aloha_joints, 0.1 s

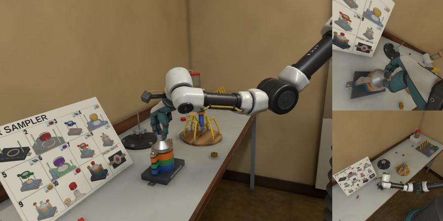R joints 43 10 59 -30 -91 71, 574 -428 147, -1 -4 -100, 17 -99 3, 16, tips 14 30 124, 24 63 126, 7 60 125, -10 43 56, -22 42 51. Torso joints 401. Base. Camera 836 325 461, -34 -90 -28, -92 37 -7
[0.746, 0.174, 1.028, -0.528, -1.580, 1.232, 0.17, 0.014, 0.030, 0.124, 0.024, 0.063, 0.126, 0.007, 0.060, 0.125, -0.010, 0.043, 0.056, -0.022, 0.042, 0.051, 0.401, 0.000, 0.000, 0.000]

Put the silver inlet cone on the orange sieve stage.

[0.749, 0.175, 1.033, -0.526, -1.587, 1.226, 0.02, 0.018, 0.056, 0.114, 0.021, 0.046, 0.119, 0.006, 0.050, 0.120, -0.010, 0.044, 0.055, -0.022, 0.042, 0.051, 0.401, 0.000, 0.000, 0.000]
